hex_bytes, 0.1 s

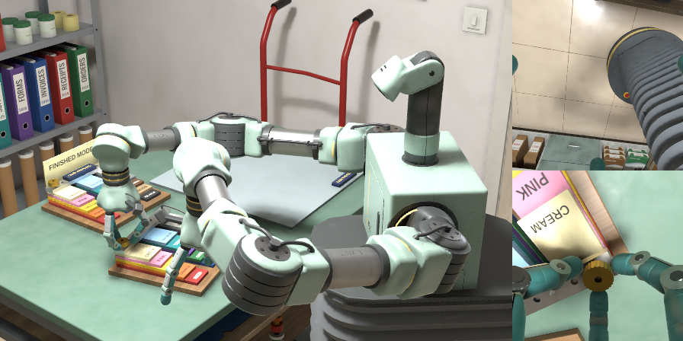R -316 917 1574, 0 100 0, -99 0 -13, 31, tips 0 -24 146, 22 10 146, -19 12 146. L -96 791 1200, 0 100 0, -3 0 100, 142, tips 0 82 147, 71 -41 147, -71 -41 147. Base. Camera 1840, -1 43 90, 100 1 0

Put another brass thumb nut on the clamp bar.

7ED7ED75B7E98087E4C018008008008008008007F4802800800800800800800800000800800800800800800800800800800800800
